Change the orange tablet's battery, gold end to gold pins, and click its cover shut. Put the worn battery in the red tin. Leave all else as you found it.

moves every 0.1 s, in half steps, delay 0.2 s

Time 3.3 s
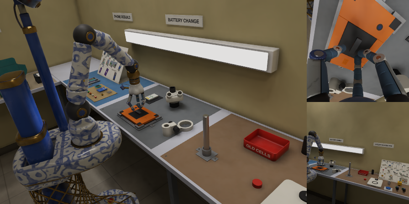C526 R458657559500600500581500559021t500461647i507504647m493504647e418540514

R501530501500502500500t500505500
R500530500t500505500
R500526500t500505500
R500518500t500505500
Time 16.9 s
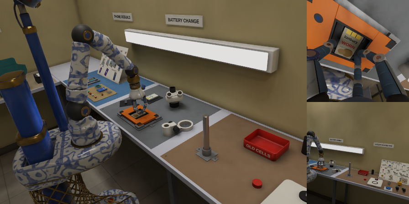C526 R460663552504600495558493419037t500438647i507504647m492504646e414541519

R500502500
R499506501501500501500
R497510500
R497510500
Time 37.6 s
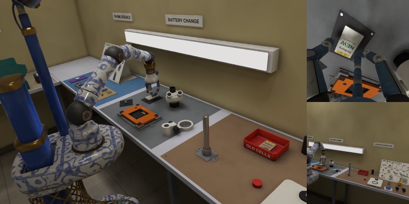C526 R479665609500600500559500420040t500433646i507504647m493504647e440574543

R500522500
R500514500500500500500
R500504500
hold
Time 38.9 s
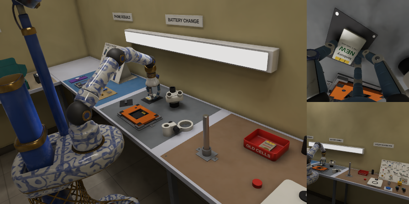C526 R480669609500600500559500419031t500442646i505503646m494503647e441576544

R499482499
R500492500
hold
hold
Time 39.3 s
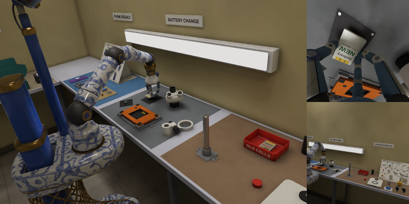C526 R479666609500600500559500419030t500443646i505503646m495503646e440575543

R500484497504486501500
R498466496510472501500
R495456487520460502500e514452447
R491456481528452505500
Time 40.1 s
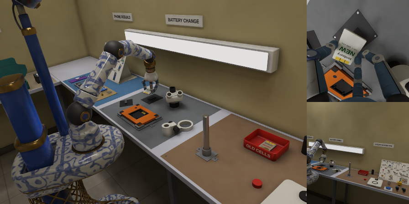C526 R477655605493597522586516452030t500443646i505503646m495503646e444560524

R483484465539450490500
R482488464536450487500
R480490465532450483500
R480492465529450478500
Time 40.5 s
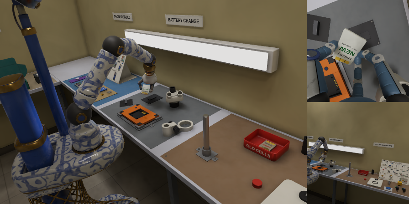C526 R473651599487588545598518492030t500443646i505503646m495503646e449555506

R479494464525450474500e526506428
R479496464517448470500e519506438
R479496464513448468500
R478498465512448467500
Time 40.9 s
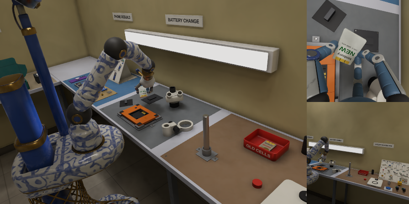C526 R469649591484581556595498530030t500443646i505503646m495503646e453555491

R479500464510450466500
R479502464510450466500
R478502465507448466500
R480502465503448465500
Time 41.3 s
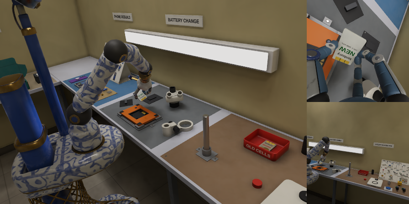C526 R464649584483581556574472562030t500443646i505503646m495503646e454555482

R479504467495450465500
R478506468489452465500
R478508471482452467500
R481508471478452468500
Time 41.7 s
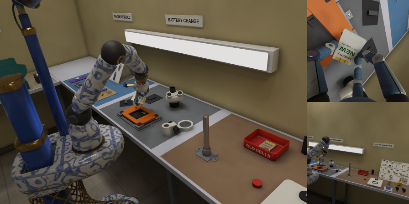C526 R460650576485585550536457583030t500443646i505503646m495503646e450552479

R482512472472452471500
R481516474469452474500
R481520477469452477500
R482526478468450478500
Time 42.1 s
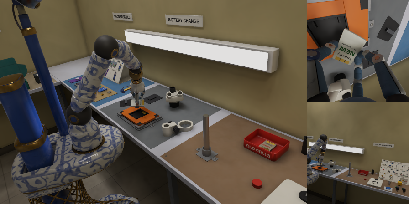C526 R456653570491595530494469595030t500443646i505503646m495503646e444548486

R485534481470450483500
R487540485473452488500
R493538490480462492500
R496530496490472496500
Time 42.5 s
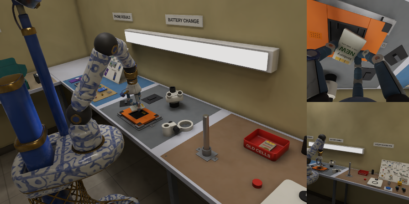C526 R452659564498600507456493590030t500443646i505503646m495503646e446550496

R499516499496486499500
hold
R500498500
hold
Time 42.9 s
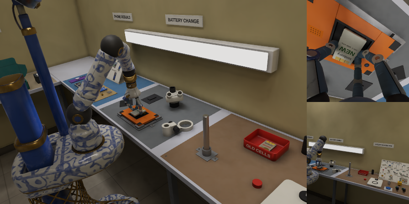C526 R452665563500600499441501581030t500443646i505503646m495503646e449552500

hold
hold
R500502500501500499500
R499506499e506504497
R499508499501498499500e507504498
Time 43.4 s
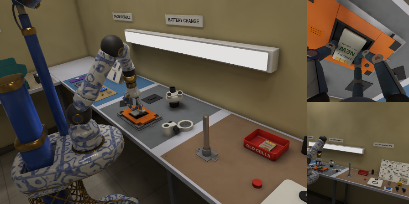C526 R452665563500600499442501581030t500443646i505503646m495503646e448552500

R500510500
R500510500
R500510500
R500510500
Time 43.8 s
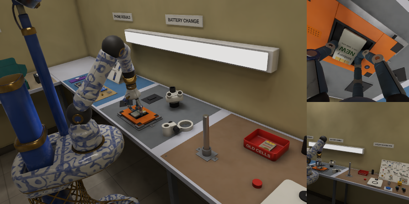C526 R452667563501600500441500581030t500443646i505503646m495503646e450553500

R500510500
hold
R500502500
hold
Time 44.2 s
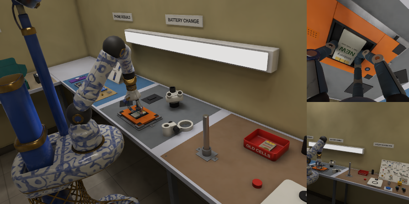C526 R452668563501600500441501581030t500443646i505503646m495503646e450554501

R500500500
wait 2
Rt500490499i506503500m494503500
Rt500487499
Rt500485498m494503500
Rt500493499i505503501m495503501
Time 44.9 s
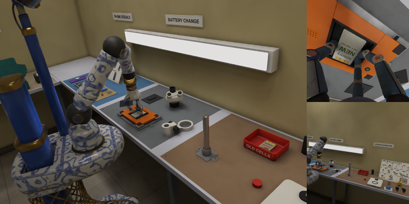C526 R452668563501600500441501581037t500437646i507505646m492505646e450554501

Rt500496500m498501501
Rt500499500i502501500
Rt500500501
Rt500501501
Rt500501501
Rt500501500
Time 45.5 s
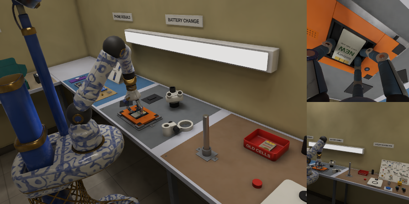C526 R452668563501600500441501581045t500437647i512507646m488507647e450554501

Rt500500499
Rt500501499
R500498500t500502499
R500490500t500502500
R500480500t500502500
R504478498501500501500
R508482497
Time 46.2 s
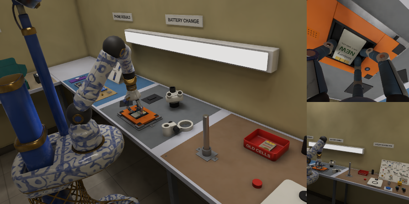C526 R452667563501600500441501581043t500439646i512507646m488507647e449553500

R513488495503500503500
R513494495504500504500
R510498495
hold
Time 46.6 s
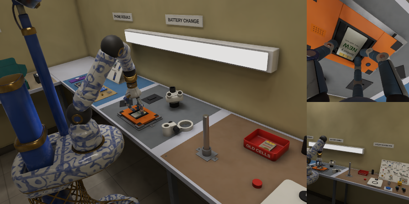C526 R453664563499600502441498581042t500440646i512507646m488507647e449552496

hold
hold
Rt500515500i495497500m505497499
Rt500519500
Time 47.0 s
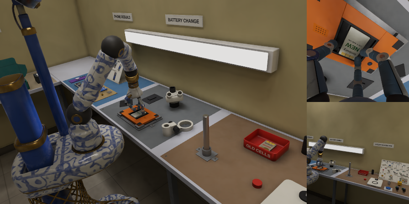C526 R454664562499600503441497581042t500440646i512507646m488507647e450552496

Rt500518500
Rm502499500
hold
hold
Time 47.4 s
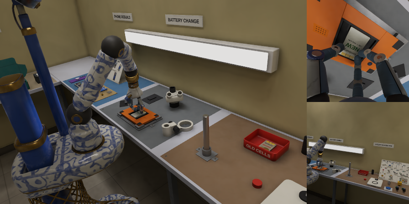C526 R454664562499600503441497581023t500459646i508504646m493504646e450552496

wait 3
R500504500
R500510500
R500514500
R500514500
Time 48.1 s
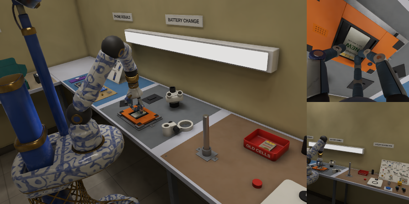C526 R454665562499600503441497581022t500460646i508504646m493504647e450553496

R500514500
R500516500t500501501i499500501m501500500
R500518500t500502501
R500520500m502500500
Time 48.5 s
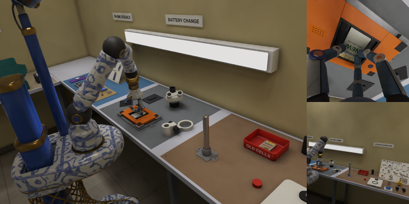C526 R454666562499600502441498581021t500461646i507504646m493504647e451553497

Rt500502501
R500518500
R500510500
R500498500
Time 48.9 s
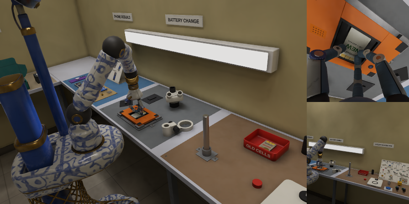C526 R454666562500600501441499581020t500461647i507504646m493504647e451553498

R500488500
R500482500t500498499i500500499m500500499
R500486500
R500494500
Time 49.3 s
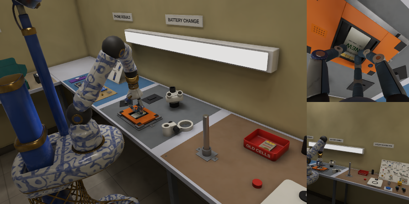C526 R454664562499600502441498581020t500462647i507504647m493504647e450553496

hold
hold
R495486512500514500500
R488476527499532501500
R482476543499546501500
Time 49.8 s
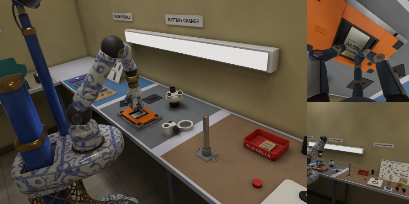C526 R454663562499600503442497581022t500460646i508504646m493504646e449552496

R479484552499556501500
R476490555500562500500
R476494552500564500500
R479496549499564501500e487506543
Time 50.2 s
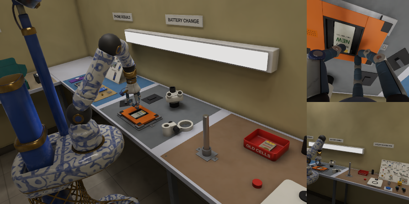C526 R450659572499600502475498597022t500460646i508504646m493504646e444551505

R480496547499564501500e489510541
R480498547499562499500e486508542
R479500546499562499500
R480500545500564500500
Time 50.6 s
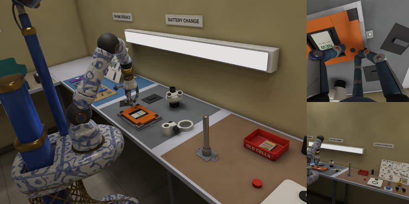C526 R446658583499600501522499598022t500460646i508504646m493504646e441552514

R480500545500564500500
R480500545500562500500
R479502546500562500500
R479504549500564500500
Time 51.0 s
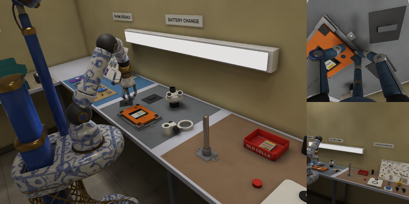C526 R441658592500600500564500577022t500460646i508504646m493504646e437555523

R478506550500564500500
R476510555500562500500
R478514553501558499500
R482520540501546499500
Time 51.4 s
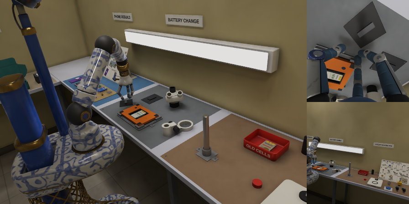C526 R437659603499600499592501540022t500460646i508504646m493504646e433559533

R488520524501530499500
R495512512501516499500
hold
R500500500500500500500
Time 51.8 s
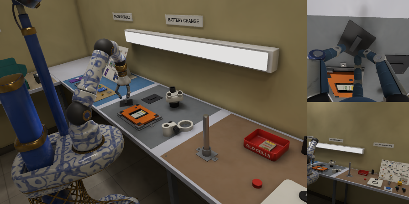C526 R434663611500600499599500511022t500460646i508504646m493504646e430563539

hold
hold
R500512500t500502500i498499500m502499500
R503526500501500501500t500504500i496498500m504498500
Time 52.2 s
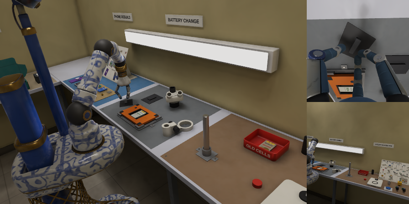C526 R433664611500600499600500510022t500460646i508504646m493504646e430563539

R501530501
R501528499t500504501e510512507
R499524499t500504500e509512505
R500518500t500504500
